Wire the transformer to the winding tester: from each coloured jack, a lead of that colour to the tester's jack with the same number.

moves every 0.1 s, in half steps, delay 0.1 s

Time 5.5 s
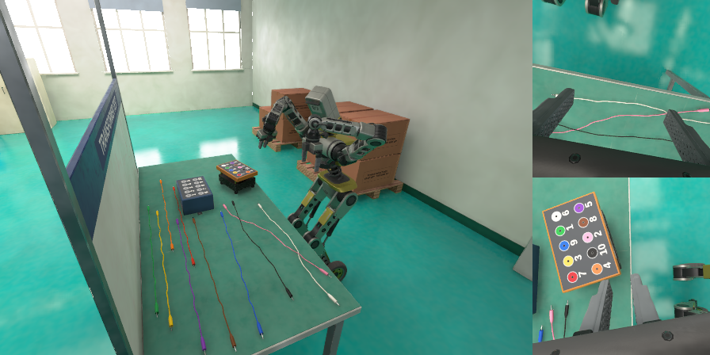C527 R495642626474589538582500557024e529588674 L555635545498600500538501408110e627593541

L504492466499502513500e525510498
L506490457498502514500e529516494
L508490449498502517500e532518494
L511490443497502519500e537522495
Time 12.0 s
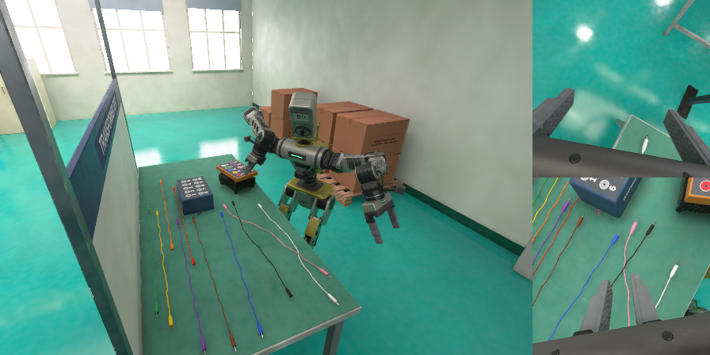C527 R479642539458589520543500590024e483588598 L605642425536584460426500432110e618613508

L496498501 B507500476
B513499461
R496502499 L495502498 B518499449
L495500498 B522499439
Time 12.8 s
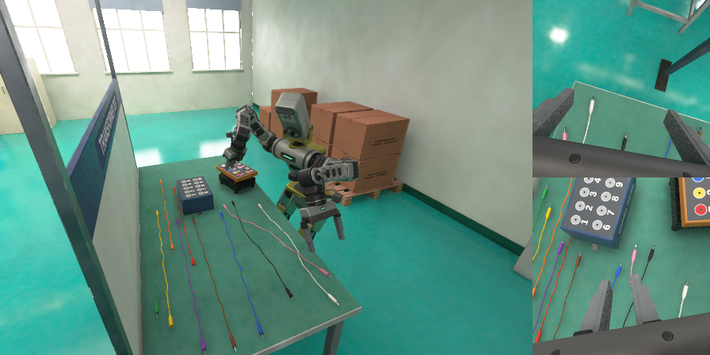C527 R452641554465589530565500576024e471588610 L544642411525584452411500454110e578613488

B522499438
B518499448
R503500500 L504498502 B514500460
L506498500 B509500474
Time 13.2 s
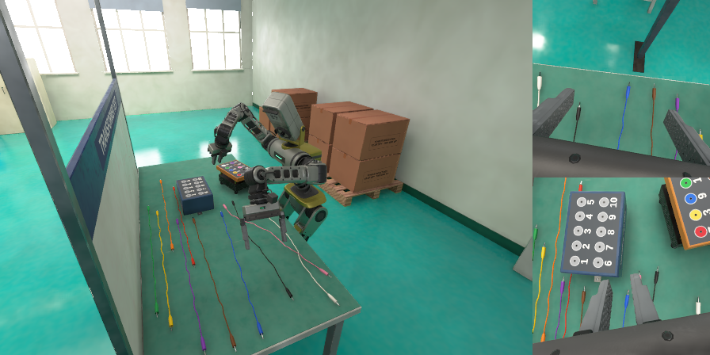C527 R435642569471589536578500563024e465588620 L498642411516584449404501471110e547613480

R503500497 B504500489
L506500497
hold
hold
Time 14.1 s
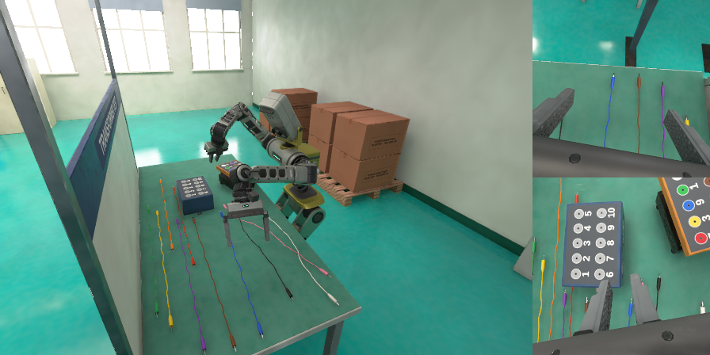C527 R432642573473589537580500559024e464588622 L488641412513584448403500476110e540613479

E391508
E369509
E360510
E366509
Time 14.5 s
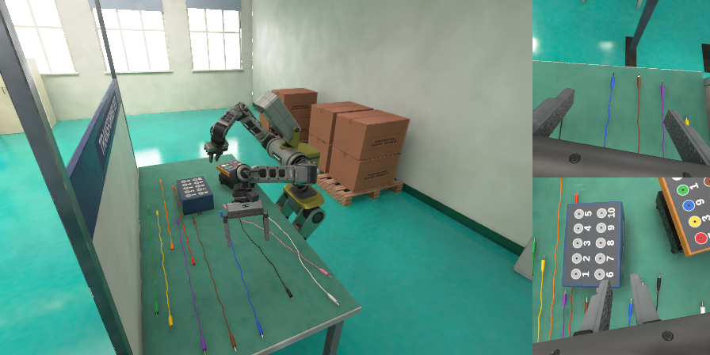C527 R432642573473589537581500559024e464588622 L488641412513584448403500476110e540613479

E386508
E418506
hold
hold
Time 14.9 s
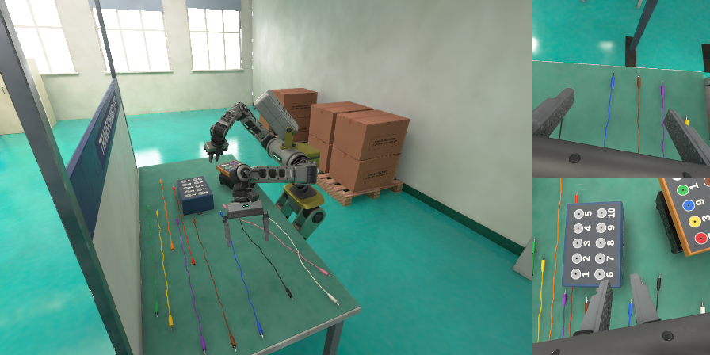C527 R432642573473589537581500559024e464588622 L488641412513584448403500476110e540613479

hold
hold
hold
hold
hold
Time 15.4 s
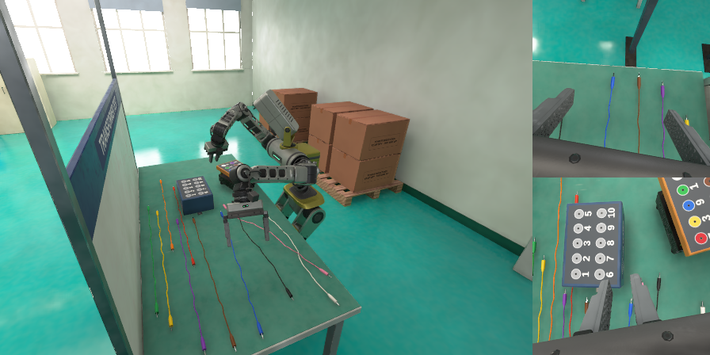C527 R432642573473589537581500559024e464588622 L488641412513584448403500476110e540613479

R512516489502498501500 L503528495496500499460
R525538477505494505500 L506558490489498497460e522534482
R534566469508492508500 L508592484484498496460
R535588469509490510500e509520454 L506610482482498494460e525558477
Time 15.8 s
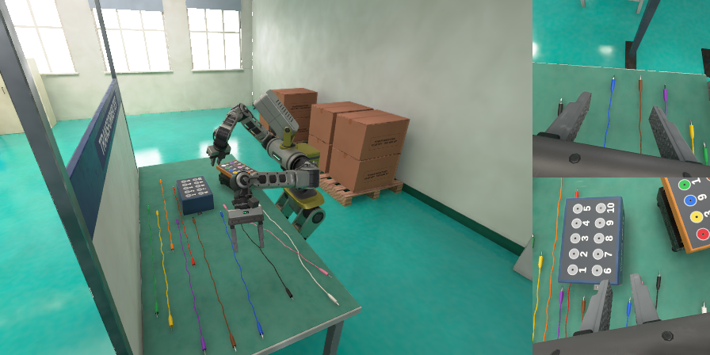C527 R436647570469587539579500562024e464589620 L489650411515581443403500475062e542616477

R534600471509490510500e509526446 L506620482480498495462
R534604471508490508500e500542442 L508620482478498495500
R534602471510490508500e482564445 L508620482478498495500e501552489
R534602471511490510500e480576443 L508620484480498495500e490554492
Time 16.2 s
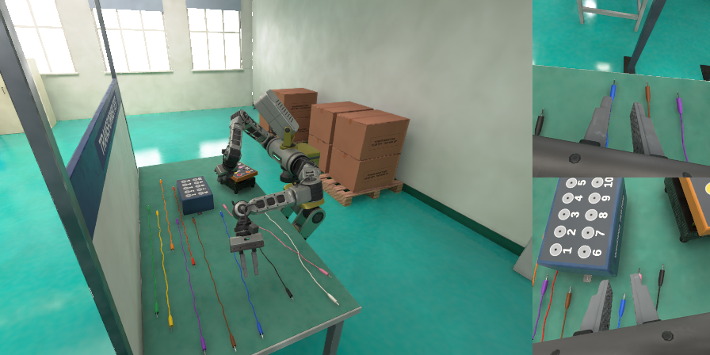C527 R443668563460582542574501567024e465595609 L491675407519571432404500473024e546627474

R532602469511490510500e484586444 L506614484482498494500
R532602471509490510500e490594445 L505600488483500496500
R531596474508492508500e496598450 L502578493485500498500e482544500
R527586477508492508500e500600457 L501554498491500498500
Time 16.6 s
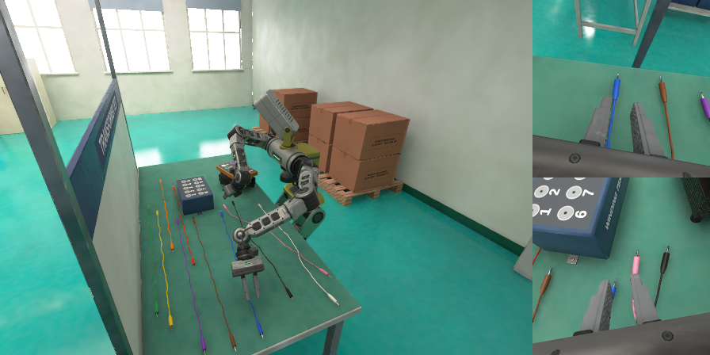C527 R450690557452575545569501572024e462613596 L492698404522560423404500472024e542638473

R520568483508494506500e501586471 L500528500496500499500
R514548488505496503500e499566486
R505522495e497536495
R502508500e496512501
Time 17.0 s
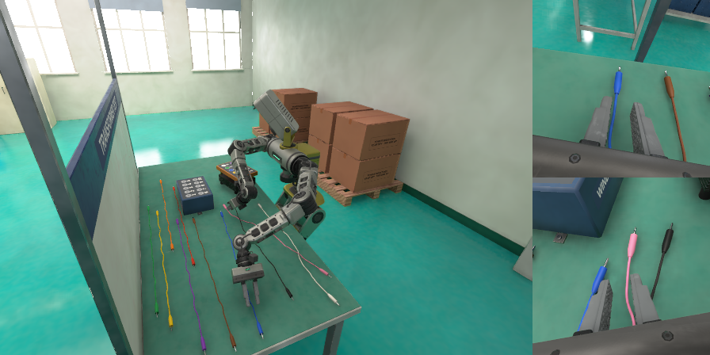C527 R453702554447571547567500575024e462632590 L492703404523557421404500472024e540642473

hold
R500500500
R498498499500500500509 L501500498
R489502499 L507502486500498500500
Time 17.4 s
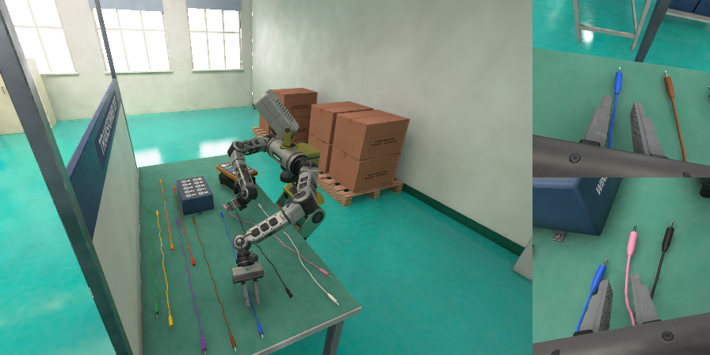C527 R454703554447571547566500575024e462633590 L492703404523557421404500472024e540642473

R477506498500498500500 L512506472500496500500
R462510497 L516512457500496500500
R454512497 L521514445500496500500
R454518497 L521518445500496500500
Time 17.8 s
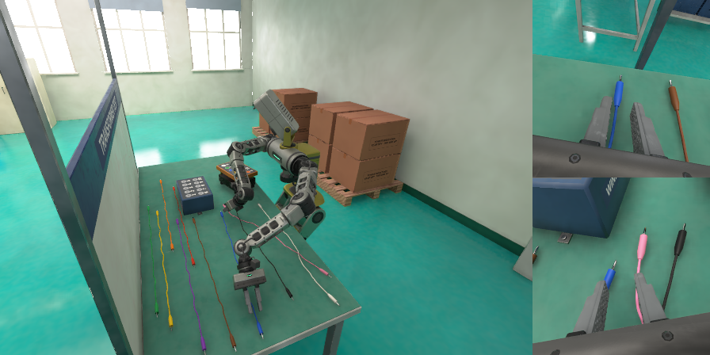C527 R448705553447571546566500575033e461634590 L495705396525557422405500469024e538644473

R460522496 L518522454
R474526496e494532501 L510524475500498500500
R491526498e496530501 L504524491
R500522500e500522498 L500522500
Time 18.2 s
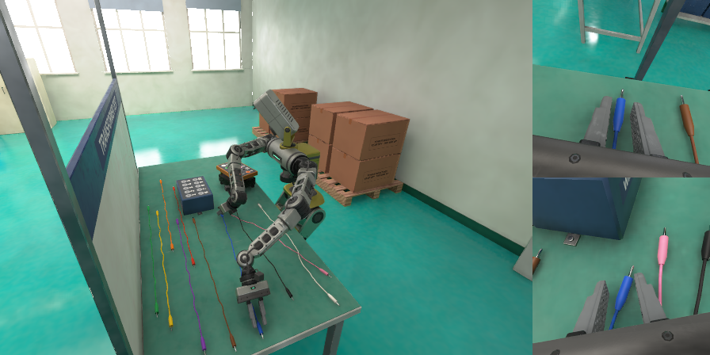C527 R441710552447571547566500575033e459639591 L498710389527558423405500467024e534649475

R500516500 L500516500
R502510500 L500510500
hold
hold
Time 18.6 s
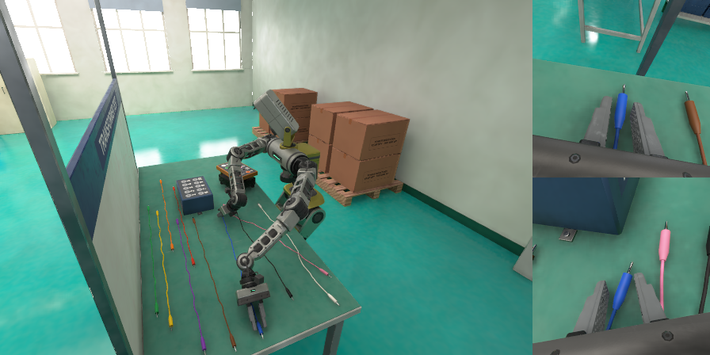C527 R441712552447571546566500575033e459642591 L498712389527557422405500467024e532651475

L500504500500500500476
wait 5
R500504500500500500468
hold
hold
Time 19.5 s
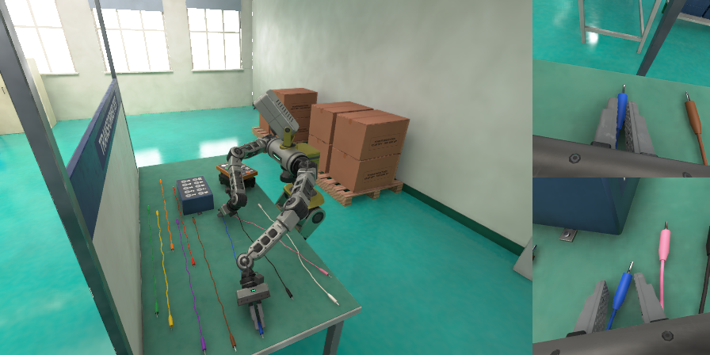C527 R441712552447571547566500575033e459642591 L498712389527557422406500467011e532651475

hold
hold
hold
hold
hold
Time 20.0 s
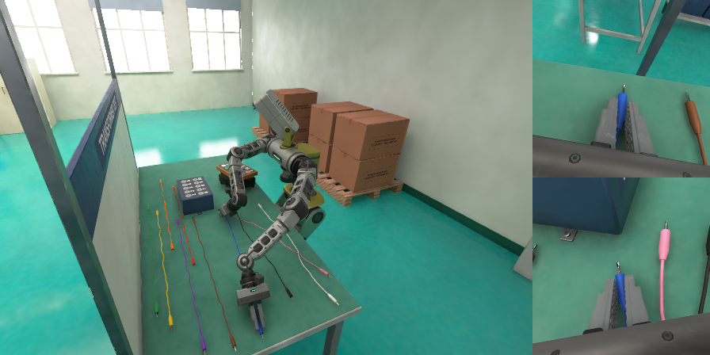C527 R441712552446571546566500575011e459642591 L498712389527557422406500467011e532651475

hold
hold
hold
R500474494499500496500 L496474509504500501500
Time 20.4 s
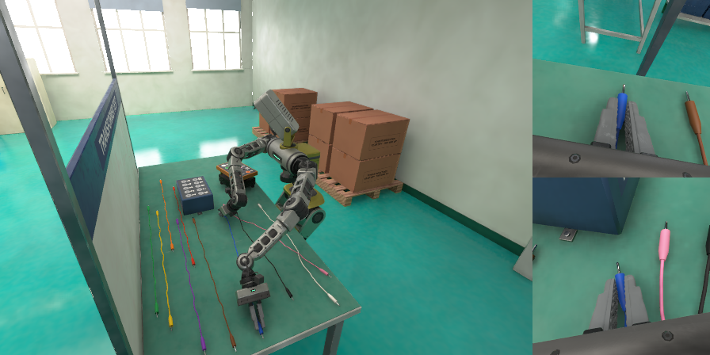C527 R441712552446571546566500575011e459642591 L498712389527557422406500467011e532651475

R502444491497500495500 L491444521507500502500
R497416513492500492500 L484418545512500505500
R487408540487500489500 L477410572514500507500
R479410557486502485500e443422586 L470410588518500508500e540444494
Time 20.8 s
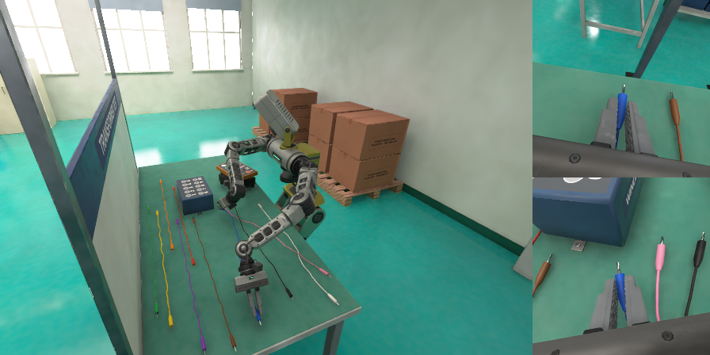C527 R441699554450575543565500576011e456635594 L496700395525563426405499468011e538644473

R479418563486502485500e456420589 L468414595518498508500
R477424565486502487500e469420592 L468418595520498507500
R477424565488502486500e473434599 L466418597520498507500
R478426567488500484500e476452601 L466418597520498507500
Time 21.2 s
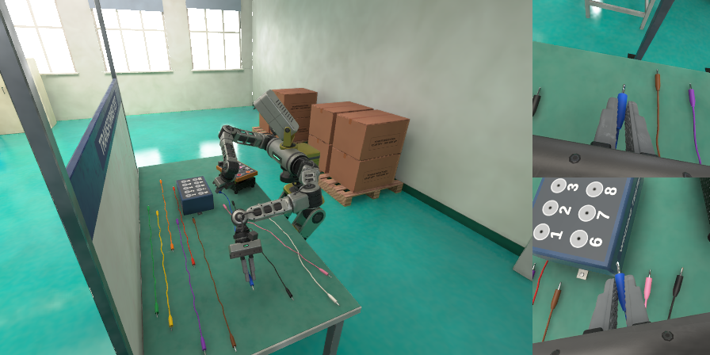C527 R436682567458584535566502575011e446618614 L489681415521573435406498467011e545634473

R477426565488500484500 L466418597520500507500
R477424565486502487500 L466418597520500507500
R477424565486502487500 L467418599520498507500
R478424567488500486500 L465418599520498507500
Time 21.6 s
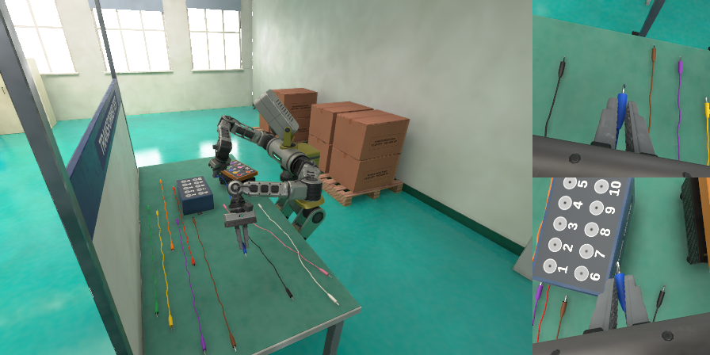C527 R431666581468591526567503574011e442609636 L482664436517583447406497467011e545627474

R476424568488500486500e510480590 L465418599520498507500e470452520
R474420568486502485500e524470589 L465420599520500507500e472434528
R472418569484502483500e525478584 L467422601521500509500e476420537
R468420562479500481500e518496574 L469430607521498509500e482418544
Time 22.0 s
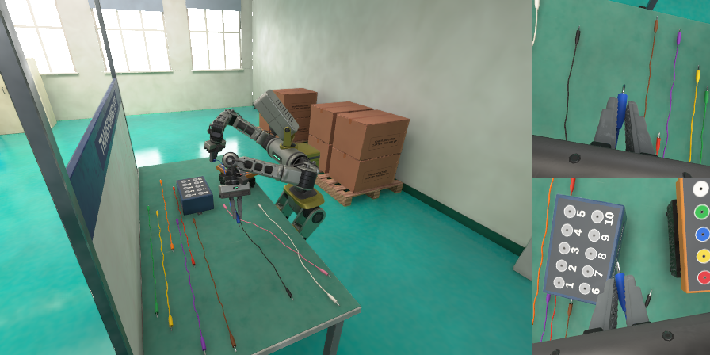C527 R426651594477596518567503574011e444604656 L475649454513590458406497466011e539616478

R464426552474500480500 L470438611521498509500e482428544
R460438539472502480500 L471450614521500509500e480452536
R459450525472502480500 L476460617521500509500e477476524
R457466509470500479500 L479474614521500509500e480486517
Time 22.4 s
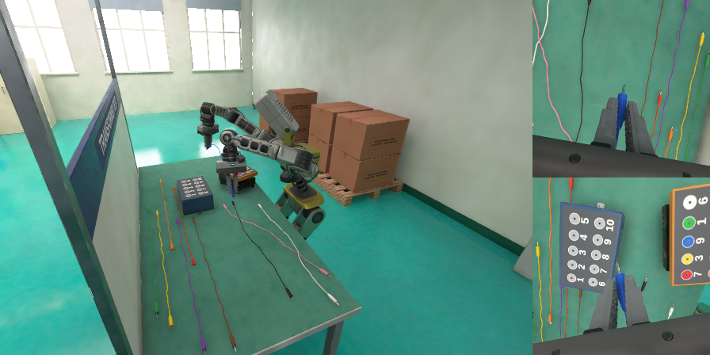C527 R418634606493600497568507573011e447605669 L468634481505596473407495464011e535602487

R460476498470500481500 L480484612521500509500
R472486495478502487500 L480490618519500510500
R486494495488502495500 L481494624519500510500
L483496630521500509500e477484524
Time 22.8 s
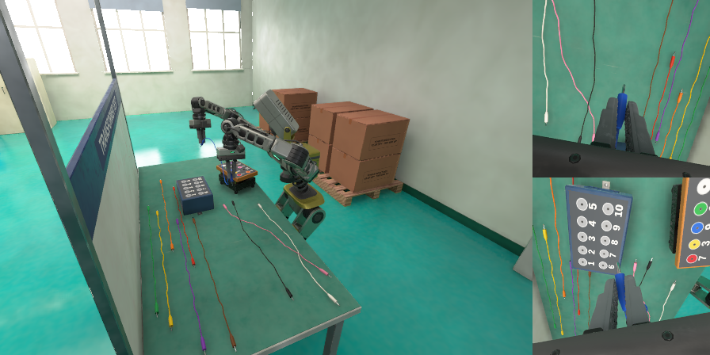C527 R411629606505598479570512571011e446608670 L464630506499599486407494464011e530599490

L481496632521500509500e476480529
R500500500500500500500 L482496634521500511500e472482530
L482496634521500511500e471486532
L481498632521500511500e468486537
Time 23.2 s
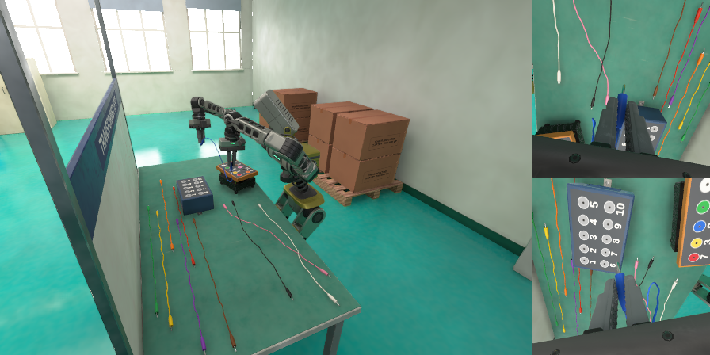C527 R411629606505597478570512570011e445608670 L461629535491600501408492462011e525595496

L480496635521500511500e465486540
L480496635521500511500e464486544
L481496632521500511500e465488548
L479496633521500511500e465490552
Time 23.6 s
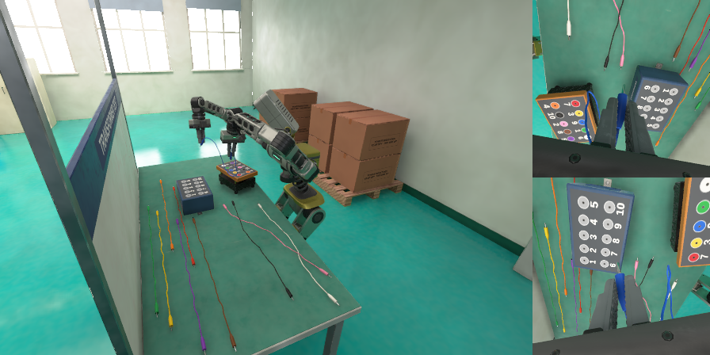C527 R411629606505597478570512570011e445608670 L457629563484598515408491461011e517592505

L479494633521500511500e465490556
L480494635521500511500e464490561
R498500499498500499500 L479494633521500511500e466494562
R490500494492500494500 L481496624521500511500e470496563
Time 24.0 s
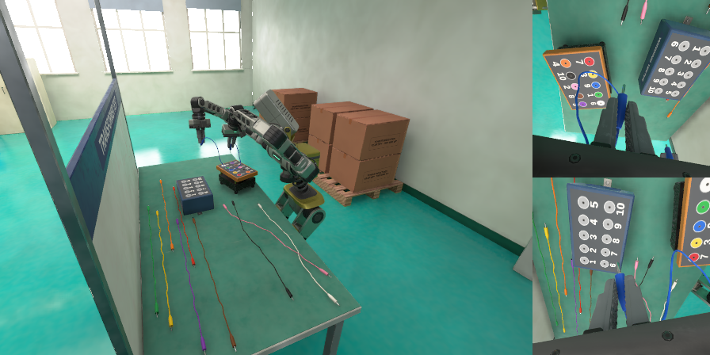C527 R411629606505597478570512570011e445608670 L453628592477593530409491459011e510589518

R481500490485500489500 L482500612519500510500e474500560
R471504484477500483500 L483506599516500508500e477504555
R465514484472500478500 L483514591516500506500e475508549
R465532482471500474500 L485526582514500505500e476512543
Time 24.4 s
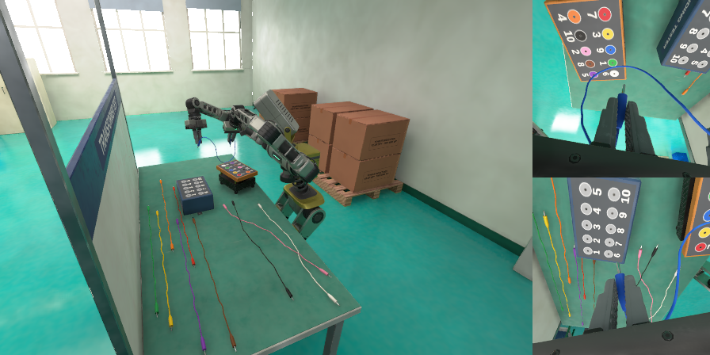C527 R406630603515593465571514569011e444611668 L450628615472587541410491458011e504589531

R469550483475500473500 L489542571513500503500e476518535
R476580487480498470500 L492564551512502499500e474524521
R481604490486496468500 L496582532509502496500e471530509
R486620495491494471500 L496594517506502492500e470534503
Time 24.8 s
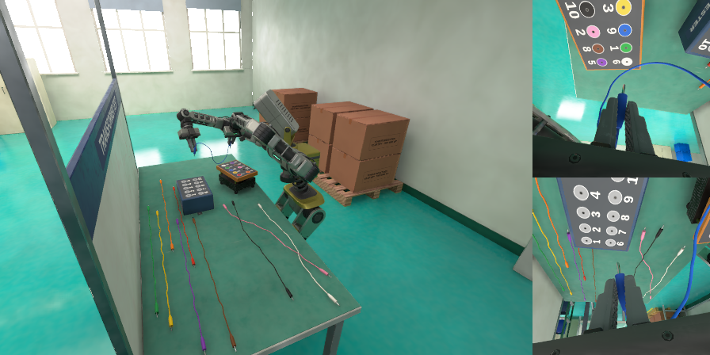C527 R400643600534580451573510567011e439620665 L448639629472583549409494458011e498593539

R493624496496494474500 L499600511504502493500e471536501
R496618499498496482500 L499604504503502495500e473536500
R498608499500498490500 L500602502e477534506
R500584500499500496500 L502582501501500498500e483526506
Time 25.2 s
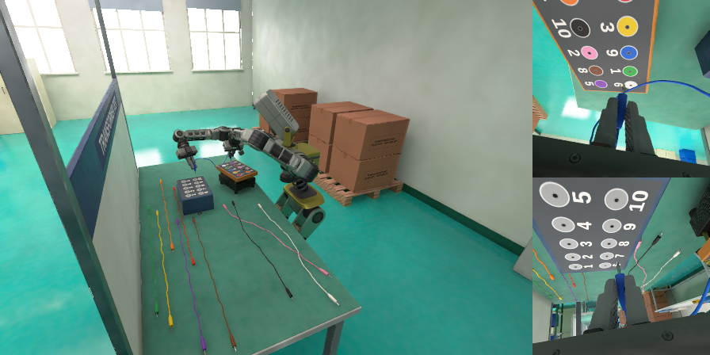C527 R398669600549571449572501570011e435634662 L447661631476582552409499459011e492600539

R500558500 L502558500e489516507
R500528502 L500530498
hold
hold
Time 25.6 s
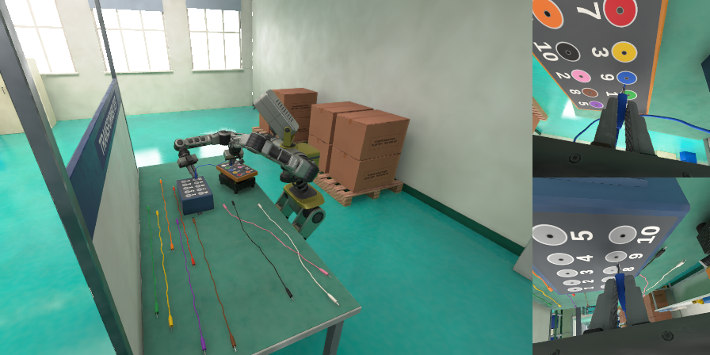C527 R398679600549571449572500570011e435640662 L447672631477582552409500459011e490604540

hold
hold
hold
hold
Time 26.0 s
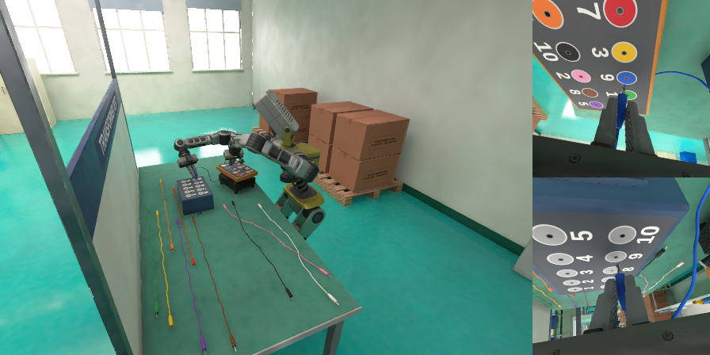C527 R398679600549571449572500570011e435640662 L447671631477582552409500459011e490604540

hold
hold
hold
hold
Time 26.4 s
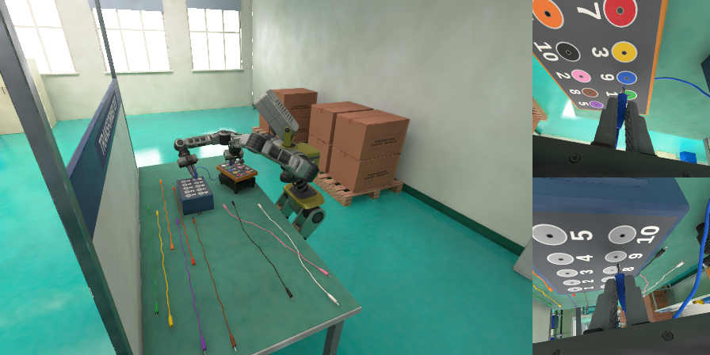C527 R398679600549571449572500570011e435640662 L447671631477582552409500459011e490604540

hold
hold
hold
hold
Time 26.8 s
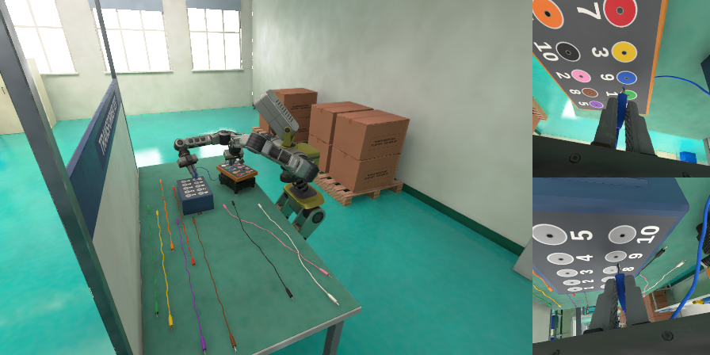C527 R398679600549571449572500570011e435640662 L447671631477582552409500459011e490604540

R501506496 L498508500
R500512494 L498516499
R501514496 L498516499
R500512500 L500512498
R500510502 L500510500
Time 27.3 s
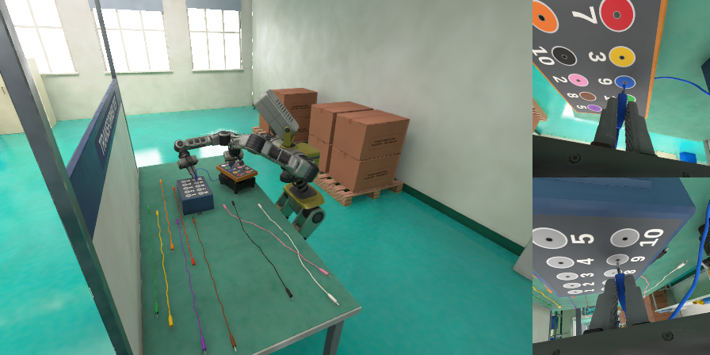C527 R399681599549571449572500570011e435641662 L447674631477582552409500459011e489606541

R500512500 L500510500
R500512500 L500512500
R500512500502500500500 L500512500
R500512500 L500510500
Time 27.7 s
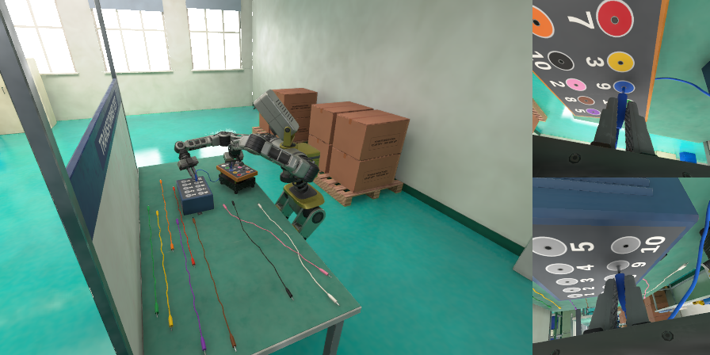C527 R399683599549571449572501570011e435642662 L447676631477582552409500459011e489606541

hold
hold
hold
R500512500 L501510498498500499500
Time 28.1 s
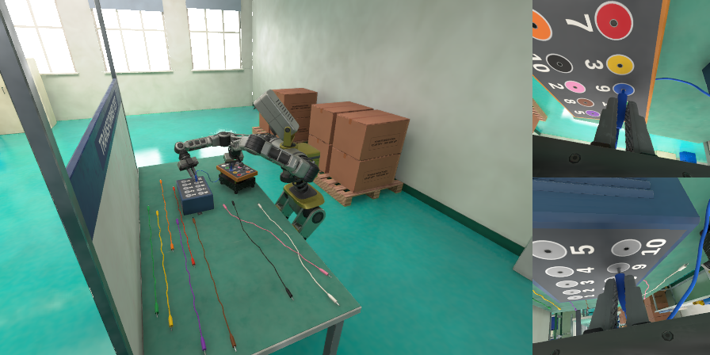C527 R399684599549571449572500570011e435642661 L447677631477582552409500459011e488607541

R498518500502500501500 L501516498
R499526502503500503500 L501526496495500497500
R497534503505500505500 L503532495
R497536503 L503534495493500496500
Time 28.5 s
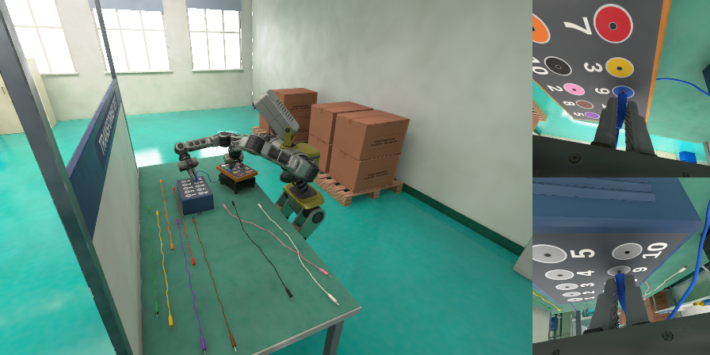C527 R399685599549571449572501570011e435643662 L447678631476582552409500459011e488607541

R497536503 L502530493
R497530503
L502530493
hold
hold
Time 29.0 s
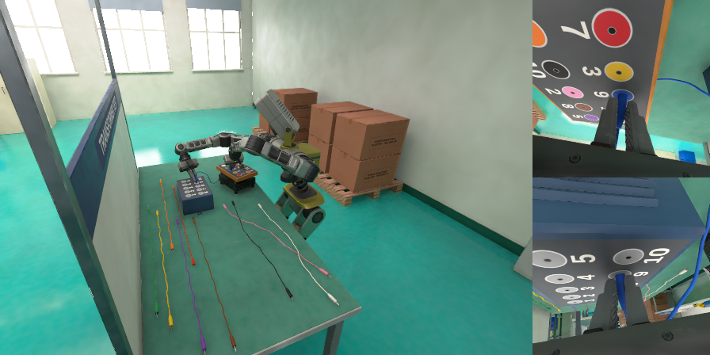C527 R399686599548571449571501570011e435644661 L447679631476582552409500458011e488608541

R499518502504500501500 L501518496495500497500
R500508500503500497500 L501508498
R500502500501500498500 L500502498498502499500
R500498500 L500498500e503494503
L500496500
